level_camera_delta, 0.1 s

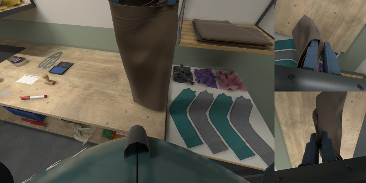R 86 54 362, 0 97 25, 2 25 -97, 7. L -55 53 358, -2 97 25, 0 -25 97, 11. Base. Head 0 49. Camera 1184, 0 75 66, 100 0 0

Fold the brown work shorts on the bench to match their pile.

R500499500500500500498 L500500500500500500495 B500500500 E501500
